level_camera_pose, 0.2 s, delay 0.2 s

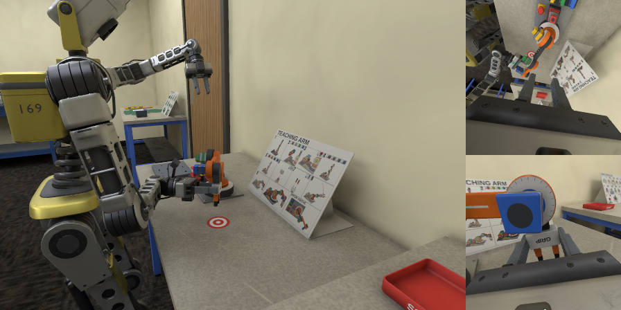R -60 365 819, 99 0 -10, -10 -21 -97, 55. L -128 73 1172, 22 86 -46, 91 -1 41, 32. Base. Camera 1242, 0 29 96, 100 1 0
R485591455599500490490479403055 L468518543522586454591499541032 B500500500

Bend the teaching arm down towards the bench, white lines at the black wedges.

R485591458599500489489500401040
